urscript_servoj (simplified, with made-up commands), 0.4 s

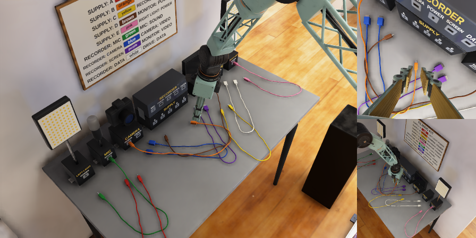R joints 5 54 97 17 21 -49, 901 -45 70, 16 9 -98, 48 -88 -1, 28. Torso joints 221. Base. Camera 211 726 1168, 49 -46 -74, -72 -69 -4
servoj([0.0926, 0.9484, 1.6872, 0.2979, 0.3711, -0.8590])
rq_move(215)
set_torso([0.221])
set_base([0.000, 0.000, 0.0000])

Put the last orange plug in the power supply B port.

servoj([0.0884, 0.9574, 1.6792, 0.2704, 0.3728, -0.8414])
set_base([0.000, 0.000, -0.0001])
